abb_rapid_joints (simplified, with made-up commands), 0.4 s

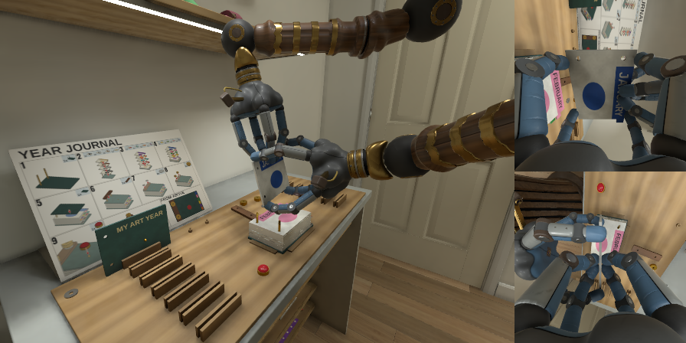R joints -9 28 -29 66 21 -105 73, 580 33 1027, -29 -4 -96, 77 -61 -21, 8, tips 0 -14 179, 14 1 179, 2 13 179, -13 -2 179. L joints -41 -10 -6 75 -89 -53 -26, 558 31 981, 95 13 -28, 11 73 68, 145, tips 0 86 179, 80 -1 180, 2 -78 180, -86 2 179. Torso joints 742. Base. Camera 249 504 1168, 59 -75 -30, -79 -61 -1
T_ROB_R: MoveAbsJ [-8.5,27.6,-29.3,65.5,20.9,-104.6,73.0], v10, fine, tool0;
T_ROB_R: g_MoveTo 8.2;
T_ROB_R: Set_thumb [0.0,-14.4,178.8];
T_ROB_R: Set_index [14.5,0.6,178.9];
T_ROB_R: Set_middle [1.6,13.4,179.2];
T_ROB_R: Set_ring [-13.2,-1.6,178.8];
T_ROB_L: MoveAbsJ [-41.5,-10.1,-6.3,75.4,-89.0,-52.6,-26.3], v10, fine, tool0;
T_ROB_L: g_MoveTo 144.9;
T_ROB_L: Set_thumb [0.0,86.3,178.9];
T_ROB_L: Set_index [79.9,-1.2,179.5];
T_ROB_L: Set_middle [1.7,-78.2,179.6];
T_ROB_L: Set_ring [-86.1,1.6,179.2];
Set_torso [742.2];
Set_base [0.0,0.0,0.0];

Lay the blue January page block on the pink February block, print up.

T_ROB_R: MoveAbsJ [-4.2,22.8,-30.0,81.5,14.9,-108.2,73.9], v200, fine, tool0;
T_ROB_R: g_MoveTo 23.6;
T_ROB_R: Set_thumb [0.0,-24.0,178.2];
T_ROB_R: Set_index [23.6,0.2,178.2];
T_ROB_R: Set_middle [0.1,23.6,178.6];
T_ROB_R: Set_ring [-23.1,-0.3,178.2];
T_ROB_L: MoveAbsJ [-41.0,-10.3,-6.4,76.7,-86.3,-51.8,-28.8], v20, fine, tool0;
T_ROB_L: g_MoveTo 130.4;
T_ROB_L: Set_thumb [0.0,78.8,179.3];
T_ROB_L: Set_index [71.1,4.6,179.5];
T_ROB_L: Set_middle [-4.2,-70.4,179.6];
T_ROB_L: Set_ring [-75.1,-3.4,180.2];
Set_base [0.1,0.1,0.0];
